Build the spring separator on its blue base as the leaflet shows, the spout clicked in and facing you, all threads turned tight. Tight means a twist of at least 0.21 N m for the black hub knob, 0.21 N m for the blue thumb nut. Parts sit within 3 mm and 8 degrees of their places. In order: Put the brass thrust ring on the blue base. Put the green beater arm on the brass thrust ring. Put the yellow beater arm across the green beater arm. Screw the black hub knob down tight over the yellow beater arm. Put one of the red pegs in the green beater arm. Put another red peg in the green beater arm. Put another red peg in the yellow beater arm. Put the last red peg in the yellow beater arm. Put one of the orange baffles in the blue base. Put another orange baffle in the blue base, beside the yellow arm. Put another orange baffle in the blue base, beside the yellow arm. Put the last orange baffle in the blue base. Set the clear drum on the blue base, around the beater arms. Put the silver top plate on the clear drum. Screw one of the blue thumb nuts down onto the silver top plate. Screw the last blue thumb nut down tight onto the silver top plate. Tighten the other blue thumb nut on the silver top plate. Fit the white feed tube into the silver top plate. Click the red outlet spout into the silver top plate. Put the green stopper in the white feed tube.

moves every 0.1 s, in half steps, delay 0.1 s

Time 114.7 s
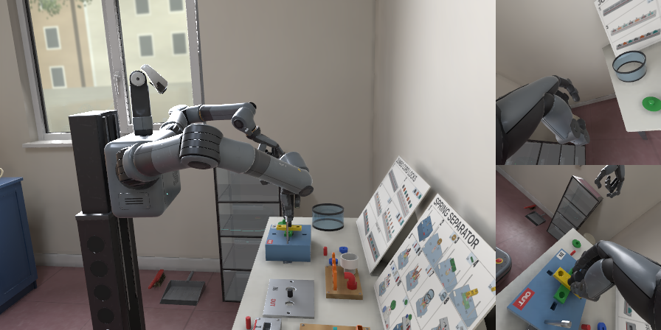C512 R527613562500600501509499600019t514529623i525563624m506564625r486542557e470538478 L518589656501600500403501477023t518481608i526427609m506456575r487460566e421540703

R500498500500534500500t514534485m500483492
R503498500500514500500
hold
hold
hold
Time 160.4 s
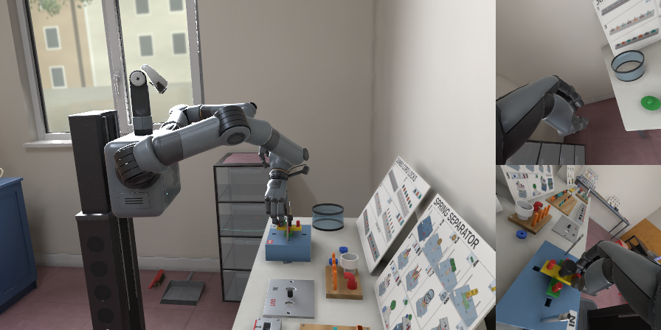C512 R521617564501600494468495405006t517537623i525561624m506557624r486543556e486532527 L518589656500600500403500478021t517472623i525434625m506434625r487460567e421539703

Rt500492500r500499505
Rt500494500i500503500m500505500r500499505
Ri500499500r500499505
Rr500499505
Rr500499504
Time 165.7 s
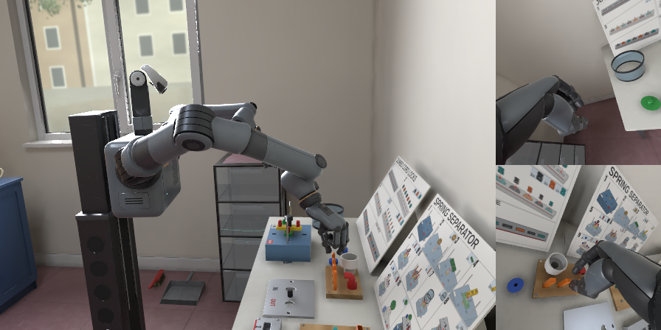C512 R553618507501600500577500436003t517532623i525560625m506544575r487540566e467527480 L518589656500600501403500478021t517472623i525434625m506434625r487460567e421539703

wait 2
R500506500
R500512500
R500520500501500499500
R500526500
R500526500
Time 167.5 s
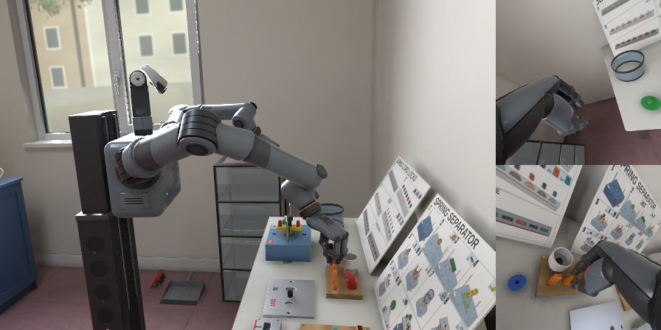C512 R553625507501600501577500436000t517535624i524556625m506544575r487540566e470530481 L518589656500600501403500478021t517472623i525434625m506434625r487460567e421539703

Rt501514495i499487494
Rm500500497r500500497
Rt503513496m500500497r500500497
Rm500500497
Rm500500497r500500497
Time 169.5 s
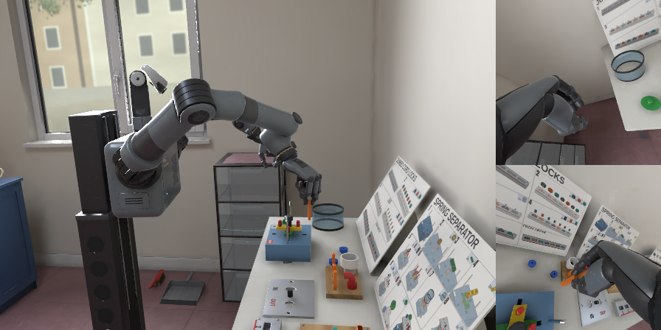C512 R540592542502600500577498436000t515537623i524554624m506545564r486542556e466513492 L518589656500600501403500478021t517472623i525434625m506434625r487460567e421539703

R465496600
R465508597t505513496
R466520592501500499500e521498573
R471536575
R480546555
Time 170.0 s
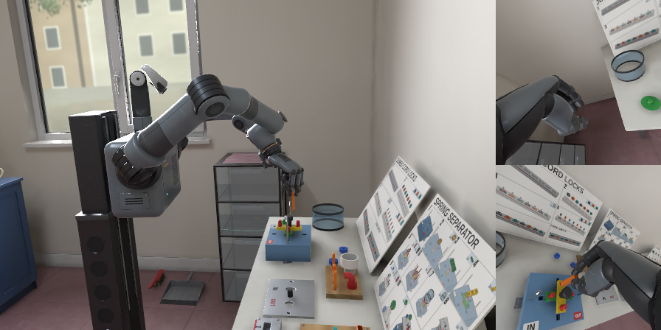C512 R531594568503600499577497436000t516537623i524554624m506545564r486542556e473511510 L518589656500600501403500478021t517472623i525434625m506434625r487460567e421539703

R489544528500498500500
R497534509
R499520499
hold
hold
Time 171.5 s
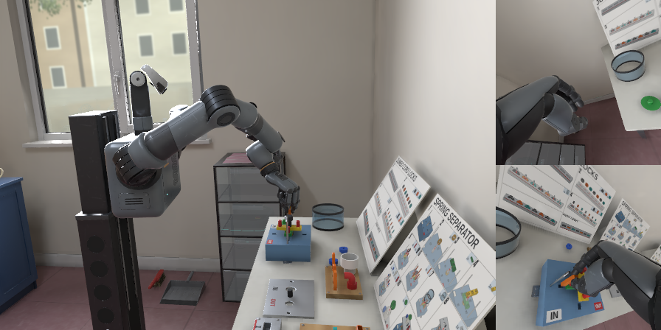C512 R529611573503600500577498436000t516537623i524554624m506545564r486542556e479518519 L518589656500600501403500478021t517472623i525434625m506434625r487460567e421540703

R500520500
R500518500
R499514499
R499508499
hold
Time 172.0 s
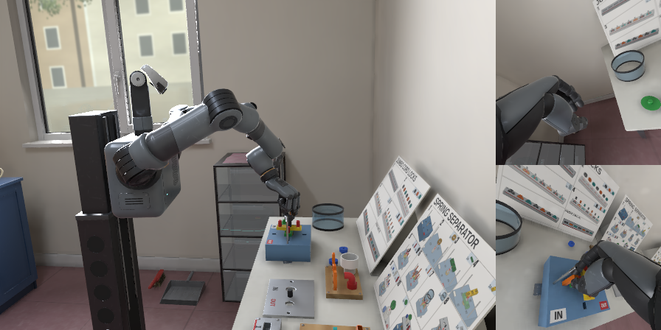C512 R529616573503600500577498436000t516537623i524554624m506545564r486542556e481521520 L518589656500600500403500478021t517472623i525434625m506434625r487460567e421540703

R500502500
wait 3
Rt502506498i500494498
Rt500499500i500499500
Ri500501500
Rt500499500i500501500
Rt500498500i500502500
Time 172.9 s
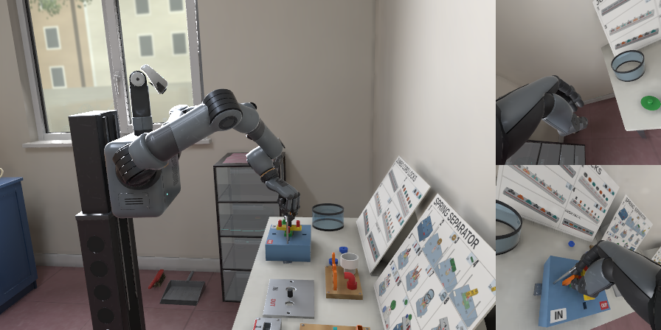C512 R529616573503600500577498436000t516535623i524555625m506545564r486542556e481521520 L518589656500600501403500478021t517472623i525434625m506434625r487460567e421540703

Ri500502500
hold
Ri500502500m500499503r500499502
Rt501499500i500502500m500500506r500499505
Ri500502500m500500506r500500506
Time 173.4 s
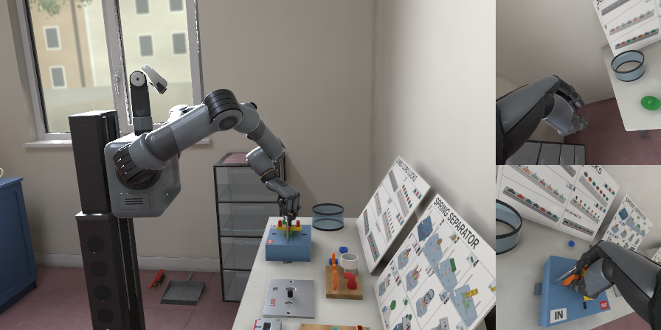C512 R529616573503600500577498436002t516533623i525558625m506544565r487542558e481521520 L518589656500600501403500478021t517472623i525434625m506434625r487460567e421540703

Rm500500506r500499506
Ri500501500m500500505r500499505
Rm500499504r500499504
R500490500
R500470500m500500501
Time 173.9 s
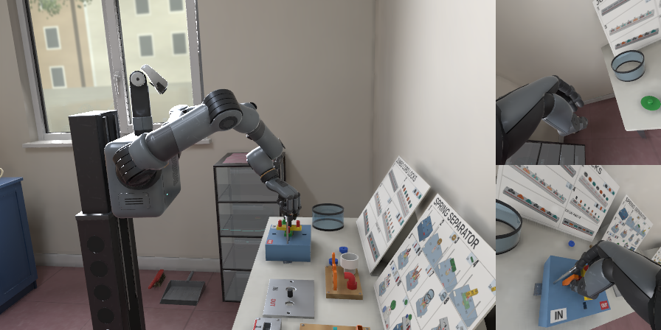C512 R529616573503600500577498436003t517533623i525560625m506544574r487540566e481521520 L518589656500600501403500478021t517472623i525434625m506434625r487460567e421540703

R501450490
R507436473
R515436447
R522446423e468472433
R528462405e466482426
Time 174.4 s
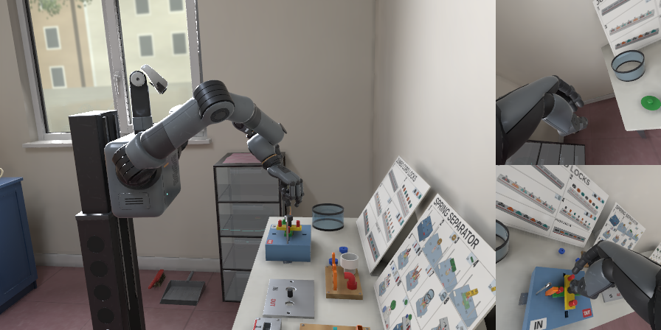C512 R531601565503600500577498436003t517533623i525560625m506544575r487541567e476515512 L518589656500600500403500478021t517472623i525434625m506434625r487460567e421540703

R531474399501500501500e466494426
R531484396
R532492395499500501500
R531500396
R531506396
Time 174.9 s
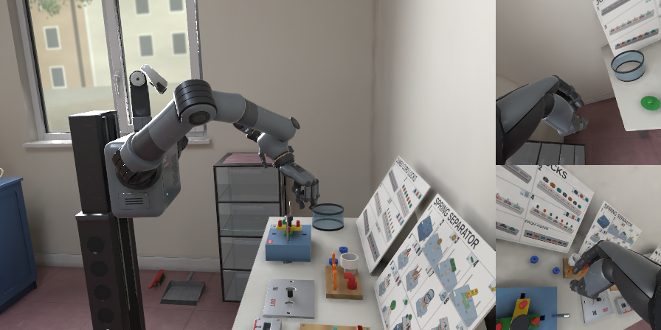C512 R539596537502600500577499436003t517533623i525560625m506544575r487541567e467513492 L518589656500600500402500478021t517472623i525434625m506434625r487460567e421540703

R531512396500500500500
R531522396e478520456
R530532401500500500500e484520465
R528544405e491528469
R524556420500500500500e500530477
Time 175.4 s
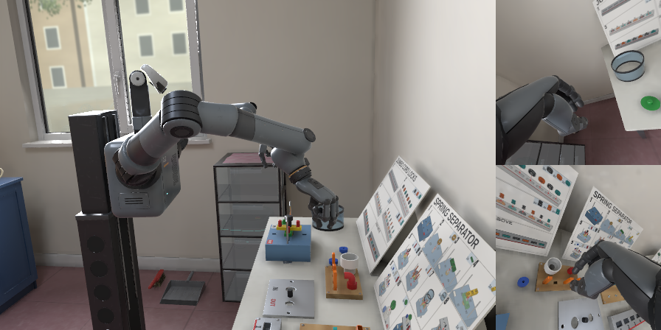C512 R548602509502600500577499436003t517533623i525560625m506544575r487541567e460519479 L518589656500600500403500478021t517472623i525434625m506434625r487460567e421539703

R518566442e508530489
R509562465500498500500e514524497
R504548487
R501528499
R499512501
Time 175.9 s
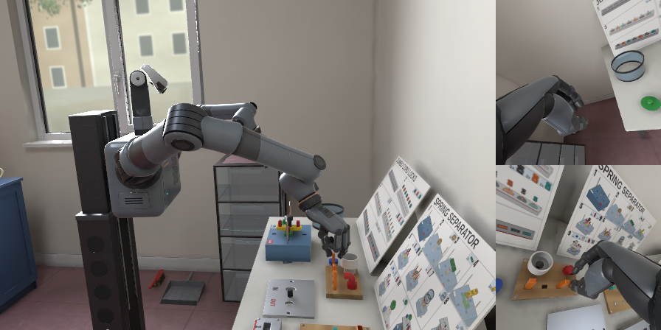C512 R551617498501600501578500437003t517533623i525560625m506544575r487541567e462526476 L518589656500600501403500478021t517472623i525434625m506434625r487460567e421539703

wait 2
R500500500
hold
R500506500500502500500
R500512500
R500522500
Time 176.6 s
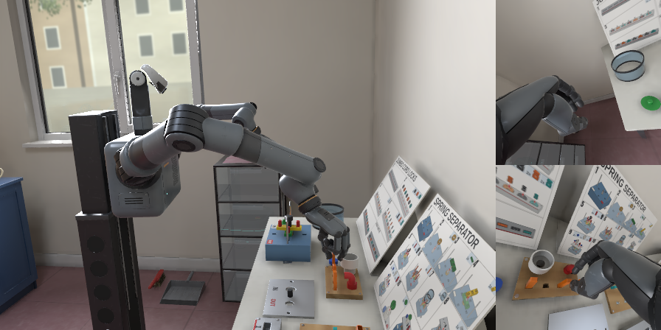C512 R551619498501600501577500437003t517533623i525560625m506544575r487541567e463527476 L518589656500600501403500478021t517472623i525434625m506434625r487460567e421539703

R500528500
R500526500
R500520500
hold
hold
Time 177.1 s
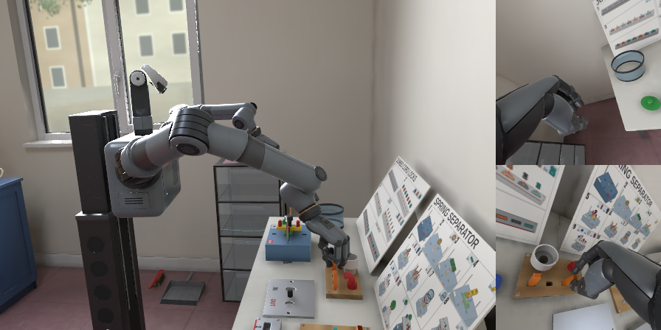C512 R551625498501600501577500437003t517533623i525560625m506544575r487541567e466529477 L518589656500600501403500478021t517472623i525434625m506434625r487460567e421539703

R500500500
hold
Rt500501500i500498500
Rt500503500i500496500
Ri500495500
Rt500503501i500495500
Rt500503501i500495500
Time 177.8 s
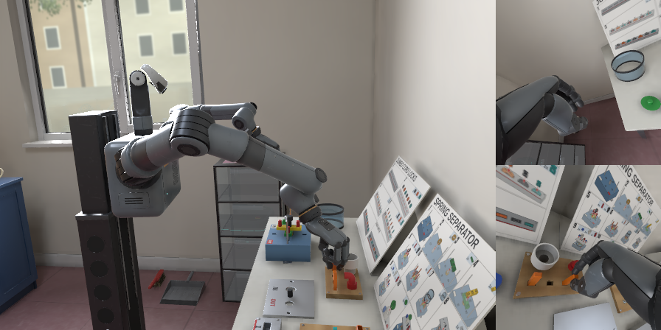C512 R551625498501600501577500436000t517535623i524557625m506544575r487541567e466529477 L518589656500600501403500478021t517472623i525434625m506434625r487460567e421539703

Rt501502499i500497498
Rt501508497i499492496m500500498r500500498
Rt502513495i499488494m500500497r500500497
Rm500500497
Rt502513496i499488495m500500497r500500497
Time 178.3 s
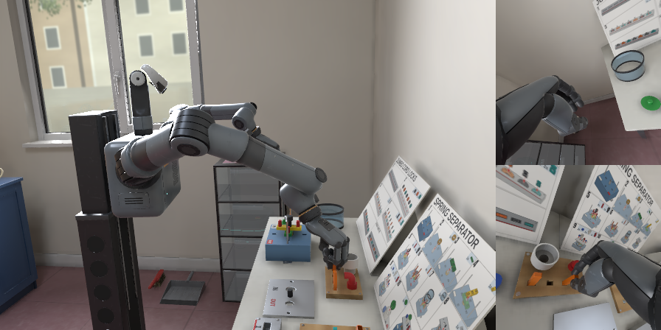C512 R551625498501600501577500436000t516536623i524555624m506544573r487541565e466529477 L518589656500600501403500478021t517472623i525434625m506434625r487460567e421539703

Rm500500497r500500497
Rm500500497
Rm500500497r500500497
R500496500
R499480499m500500497r500501497
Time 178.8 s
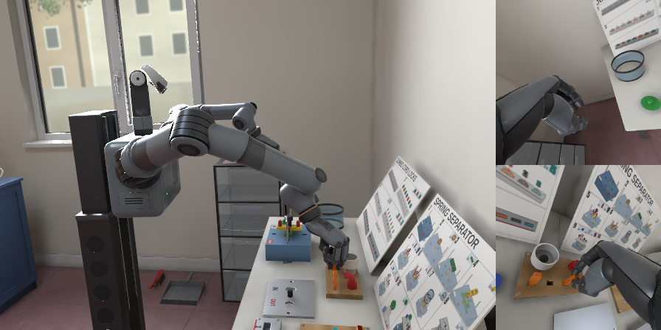C512 R551625498501600501577500436000t516537623i524555624m506544568r487541561e466529477 L518589656500600501403500478021t517472623i525434625m506434625r487460567e421539703

R499462501
R497442509t503512496m500500497r500501498
R496426518
R491420538
R487422560
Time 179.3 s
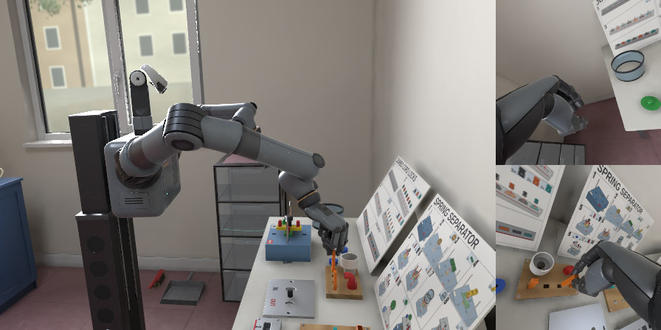C512 R551613500502600501577499437000t516537623i524555624m506544564r487542557e462525476 L518589656500600501403500478021t517472623i525434625m506434625r487460567e421539703

R484432574499502501500e500464528
R483446584499508501500
R483460584499528501500
R484470579500548500500
R487480571500558500500
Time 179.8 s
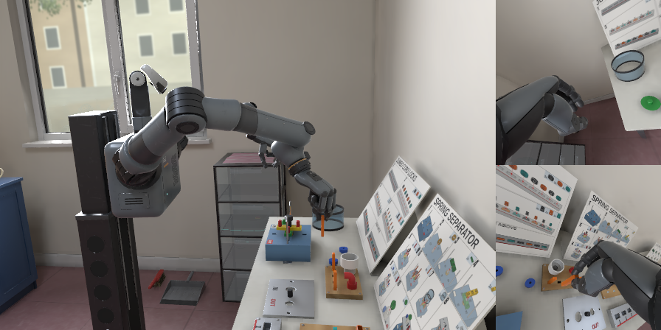C512 R546596519501600500571499429000t516537623i524555624m506544564r487542557e464517485 L518589656500600501403500478021t517472623i525434625m506434625r487460567e421539703

R490488562499560501500
R490492557499560501500
R489494554499560501500e538510579
R489496551499560501500t504512496m500501499r500501499
R489498551497560500500
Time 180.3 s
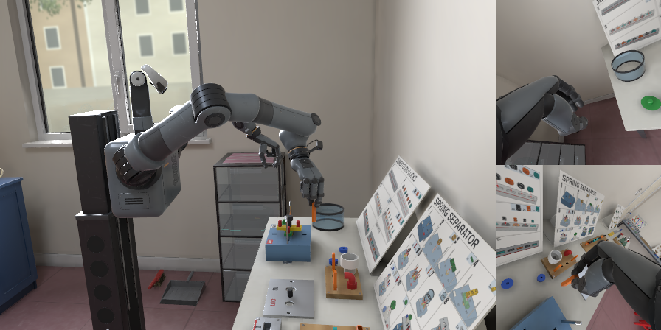C512 R543593537500600499522499402000t516537623i524555624m506544564r487542557e476517506 L518589656500600501403500478021t517472623i525434625m506434625r487460567e421539703

R489502551497562500500
R489506554500560500500
R488512555500560500500
R488516555499558499500
R489528551499552499500
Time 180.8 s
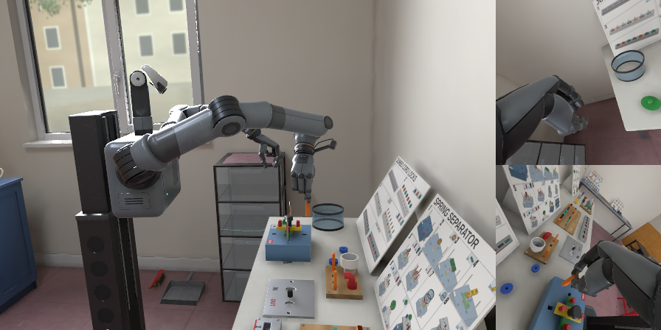C512 R540594551499600498464498407000t516537623i524555624m506545563r486543556e484527523 L518589656500600501403500478021t517472623i525434625m506434625r487460567e421539703

R492540543497544500500
R496540524500526500500
R499532507500510500500
R499518499
hold
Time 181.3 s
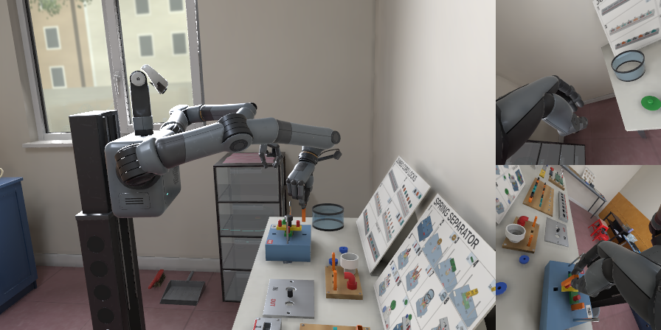C512 R539602560499600497436497424000t516537623i524555624m506545563r486543556e487539532 L518589656500600501403500478021t517472623i525434625m506434625r487460567e421539703

hold
hold
R501502499503500497500
R501506499504502496500
R500510500
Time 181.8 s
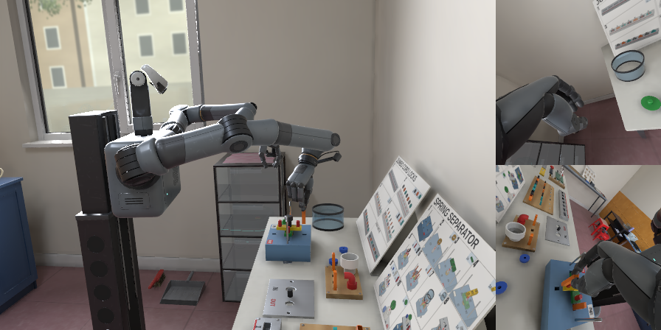C512 R539604560500600498436499424000t516537623i524555624m506545563r486543556e488539531 L518589656500600500403500478021t517472623i525434625m506434625r487460567e421539703

R500516500
R500526500
R500532500
R500530500t505513495
R500524500
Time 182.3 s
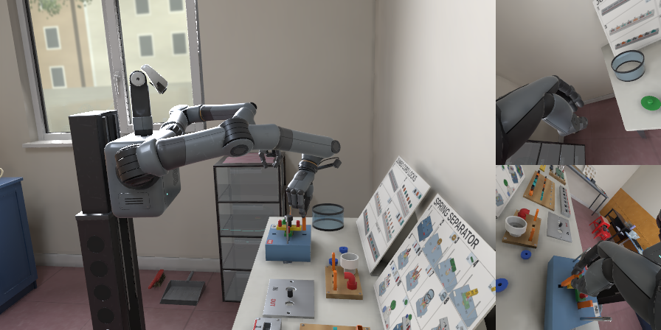C512 R539610560500600499435499424000t516537623i524555624m506545563r486543556e488541531 L518589656500600500403500478021t517472623i525434625m506434625r487460567e421539703

R500520500
R499520499
R499518499
R500520500t503511496
R501520501
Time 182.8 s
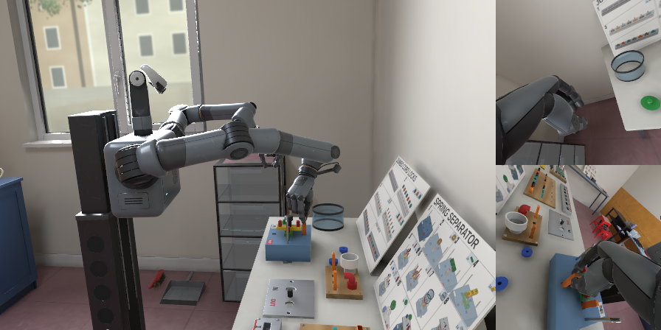C512 R539614560501600499435500424000t517538622i524555624m506545563r486543556e489544531 L517589656500600501403501478021t517472623i525434625m506434625r487460567e421539703

hold
hold
R497498500
hold
hold
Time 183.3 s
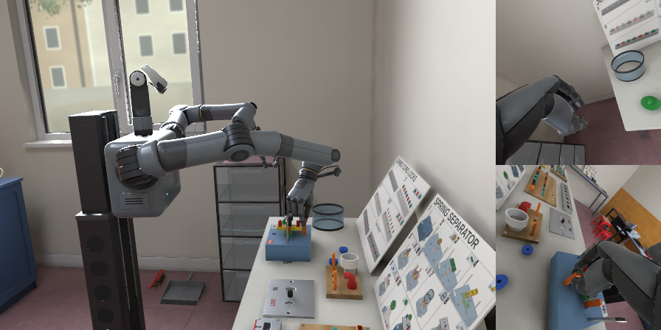C512 R539616560500600499435499424000t517538622i524555624m506545563r486543556e489545531 L518589656500600501403500478021t517472623i525434625m506434625r487460567e421539703

R501484501
R500470500
R499462499
R499462499
R500466500
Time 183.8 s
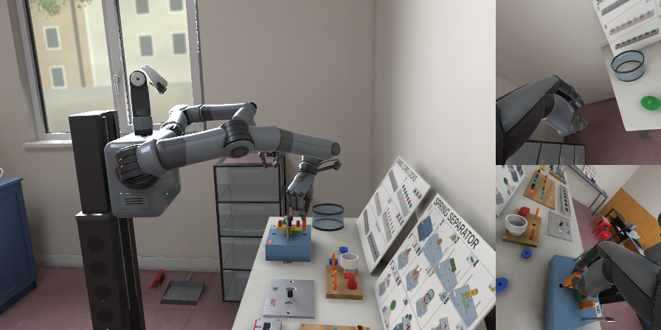C512 R539610560501600499435499424000t517538622i524555624m506545563r486543556e488542531 L518589656500600500403500478021t517472623i525434625m506434625r487460567e421539703

R500474500
R500486500
hold
hold
hold
R499500501492488500500
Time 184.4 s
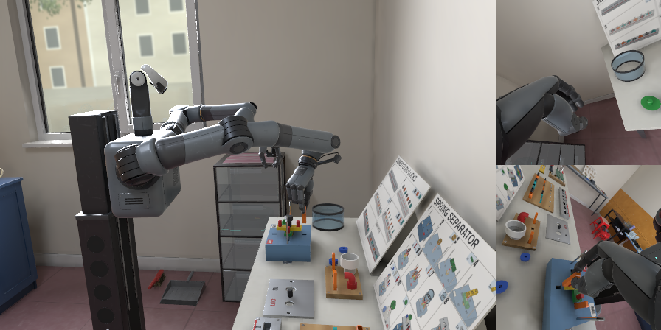C512 R539605560500600499435499424000t517538622i524555624m506545563r486543556e488540530 L518589656500600501403500478021t517472623i525434625m506434625r487460567e421539703

R499500504487478502500e495490528
R499500504490484502500
hold
hold
hold
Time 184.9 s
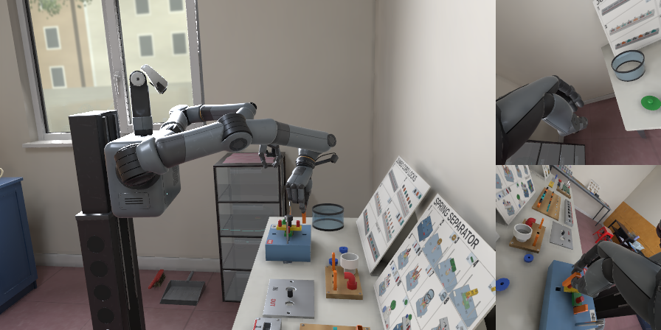C512 R539605561500600492443493418000t517538622i524555624m506545563r486543556e487538534 L518589656500600500403500478021t517472623i525434625m506434625r487460567e421539703

hold
R499502501
R499506501
R500512500
R499518499
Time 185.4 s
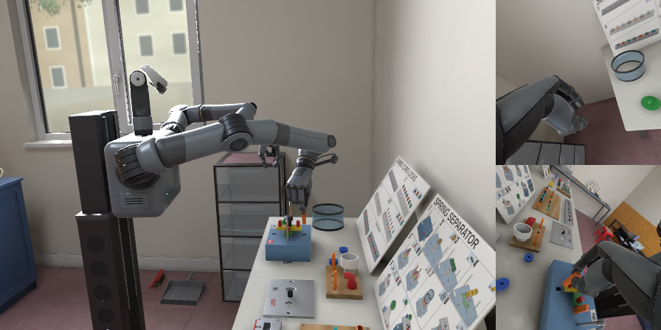C512 R539606561500600492443494418000t517538622i524555624m506545563r486543556e487539534 L518589656500600500403500478021t517472623i525434625m506434625r487460567e421539703

R499526499
R500532500
R500530500
R500524500
R500520500
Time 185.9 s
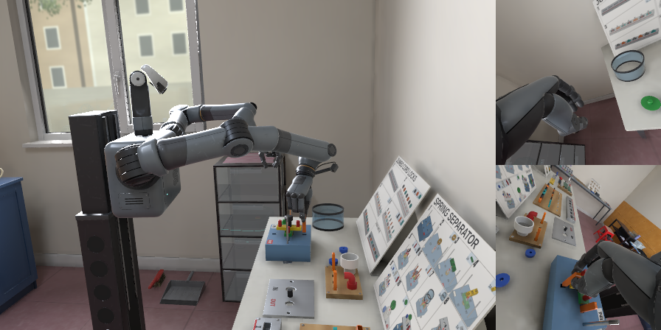C512 R539614561500600492443493418000t517538622i524555624m506545563r486543556e488542535 L518589656500600500403500478021t517472623i525434625m506434625r487460567e421539703

R499520499
R500518500
R500514500
R500508500
hold
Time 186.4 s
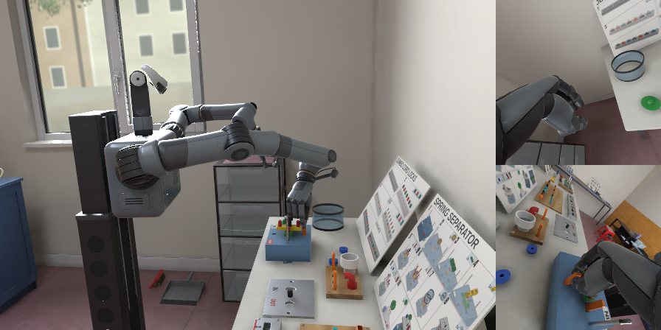C512 R539618561500600492443493418000t517538622i524555624m506545563r486543556e488545535 L518589656500600500403500478021t517472623i525434625m506434625r487460567e421539703

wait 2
Rt502506499i500493498
Rt500499500i500499500
Ri500501500
Rt500499500i500502500
Rt500499500
hold
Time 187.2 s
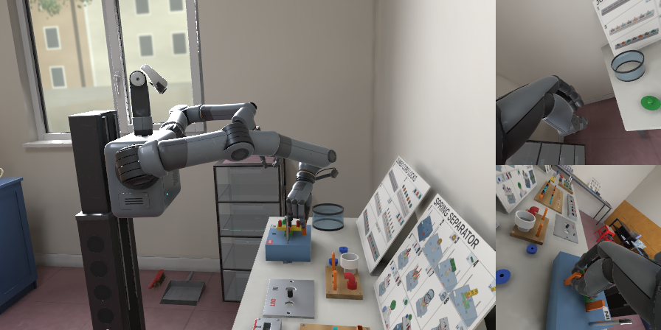C512 R539618561500600492443494418000t516536623i524557625m506545563r486543556e488546535 L518589656500600501403500478021t517472623i525434625m506434625r487460567e421539703

hold
hold
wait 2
R500484500
R500464497500498500500
R501446487499484501500
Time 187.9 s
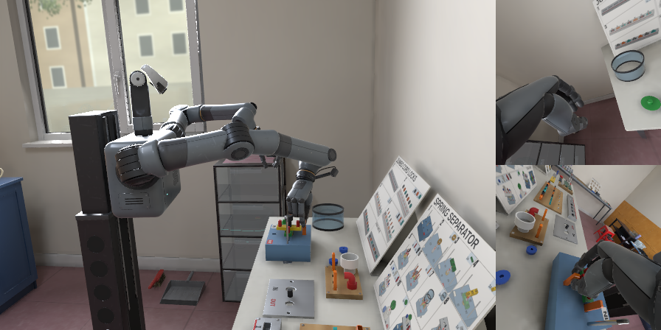C512 R539616561500600492443493418000t516535623i524558625m506545563r486543556e488545535 L518589656500600500403500478021t517472623i525434625m506434625r487460567e421540703

R502438477499466501500
R505444460500452503500t500499500i500502500m500499505r500499504
R508456446501444504500t500498501m500500506r500497506
R509468439501440504500i500503500m500500506r500498508
R509476439503440503500m500500506
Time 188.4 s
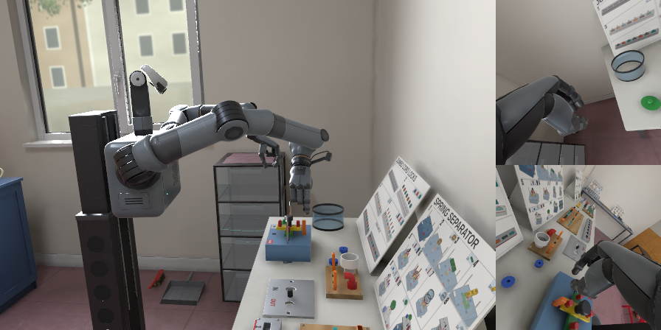C512 R540602551501600493480493402002t516534623i525559625m506544568r487541561e485529526 L518589656500600500403500478021t517472623i525434625m506434625r487460567e421539703

R509482442503440503500t501499500m500500505r500500504e467448434
R508486443503440503500m500499504
R509490442503440503500r500500502
R509492439503440503500m500500502
R510496435503440503500m500500501
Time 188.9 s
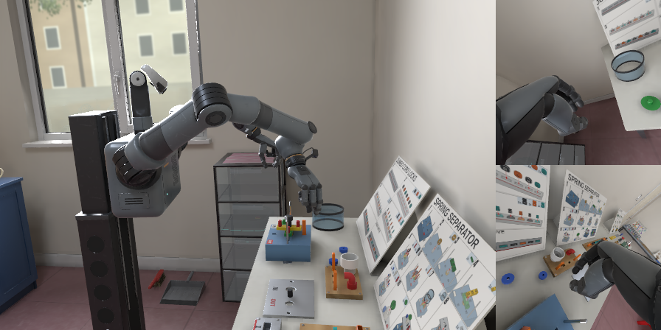C512 R542598535502600496538496407003t517532623i525561625m506544574r487540566e475516506 L518589656500600500403500478021t517472623i525434625m506434625r487460567e421540703

R510498429504442504500
R512502419504446504500
R514508408504454501500
R516516401503474500500e455520434
R516524401503492500500e470520454
